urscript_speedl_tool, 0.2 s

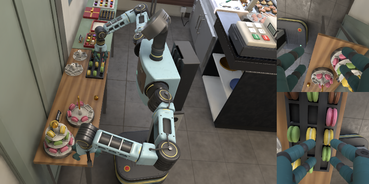R -152 1111 1348, 0 100 -1, 100 0 10, 24, tips 19 -20 131, 19 20 131, -19 21 131, -19 -20 131. L -120 962 510, -6 98 20, -96 0 -28, 63, tips 19 40 131, 19 -40 131, -19 -40 131, -19 40 131. Base. Camera 1203, 8 73 68, 99 -11 0

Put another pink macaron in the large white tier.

speedl(in_tool([0.144, 0.038, 0.045, 0.00, -0.02, 0.22]), a=5) # right
rq_move(200) # right
set_thumb([0.000, 0.000, 0.000]) # right
set_index([0.000, 0.000, 0.000]) # right
set_middle([0.000, 0.000, 0.000]) # right
set_ring([0.000, 0.000, 0.000]) # right
speedl(in_tool([-0.002, 0.000, 0.000, 0.00, 0.00, 0.00]), a=5) # left
rq_move(110) # left
set_thumb([0.000, 0.000, 0.000]) # left
set_index([0.000, 0.000, 0.000]) # left
set_middle([0.000, 0.000, 0.000]) # left
set_ring([0.000, 0.000, 0.000]) # left
set_base([0.000, 0.000, 0.00])
